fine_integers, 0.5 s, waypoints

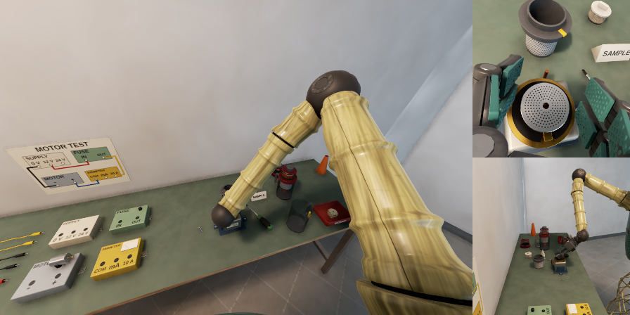R 658 -9 984, 72 -11 -69, -17 -99 -1, 70. Base. Camera 139 -6 1619, 83 -5 -55, -6 -100 0
65774,-912,98422,28233,-2455,12178,6958,0,0,0

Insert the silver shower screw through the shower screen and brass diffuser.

65693,3934,102253,29668,-511,9996,6157,-10,3,1
